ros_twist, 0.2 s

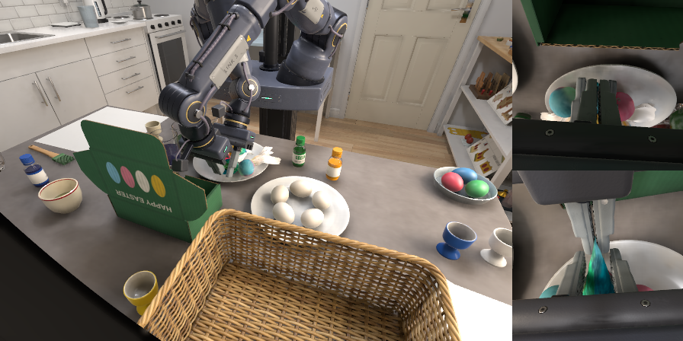R 496 55 37, 57 -5 -82, -8 -100 0, 27. L 517 53 58, -39 3 -92, -7 -100 0, 2. Base. Camera 988 353 454, -75 -31 -59, -38 93 -1

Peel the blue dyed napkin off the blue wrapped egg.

right_twist: {linear: {x: 0.003, y: 0.000, z: 0.002}, angular: {x: -0.01, y: -0.01, z: 0.00}}
right_gripper: {position: 0.024}
left_twist: {linear: {x: 0.039, y: -0.003, z: 0.030}, angular: {x: 0.00, y: -0.19, z: 0.00}}
left_gripper: {position: 0.003}
cmd_vel: {linear: {x: 0.000, y: 0.000}, angular: {z: 0.00}}
